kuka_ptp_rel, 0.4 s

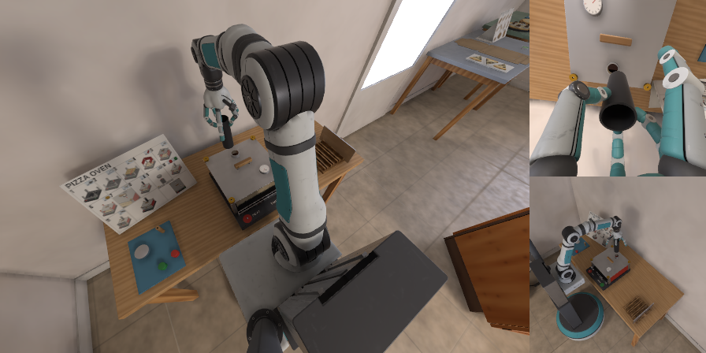R joints 3 17 90 0 73 -48, 598 -22 366, -1 0 -100, 70 71 0, 45, tips 0 -30 146, 90 -29 145, 18 25 146, -18 25 146, -89 -30 145. Torso joints 710. Base. Camera 3 149 845, 47 -30 -83, -53 -85 0

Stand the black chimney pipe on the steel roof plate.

PTP_REL {A1 1.26, A2 2.08, A3 0.81, A4 0.00, A5 -2.92, A6 -1.26}
GRIP(30.5)
